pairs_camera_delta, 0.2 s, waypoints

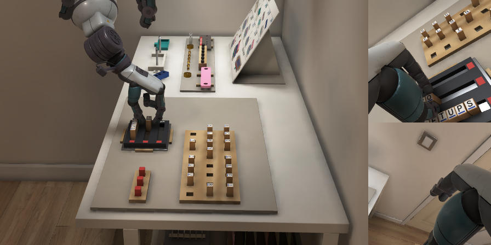R -130 -186 915, 1 89 45, 98 9 -19, 119, tips 21 -14 152, 30 130 154, 6 130 155. L -104 -12 1601, 1 89 46, -100 2 -2, 7, tips 22 -40 153, 23 -80 155, 9 -55 79. Camera 768, -1 -89 -45

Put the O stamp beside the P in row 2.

R: position x=+0 y=+0 z=+0 index index_x=+0 index_y=+0 index_z=+0 middle middle_x=+0 middle_y=+0 middle_z=+0 | L: position x=+1 y=+0 z=+0 grip=+3 thumb thumb_x=+0 thumb_y=+3 thumb_z=+0 index index_x=+0 index_y=+0 index_z=+0 middle middle_x=+0 middle_y=+0 middle_z=+0
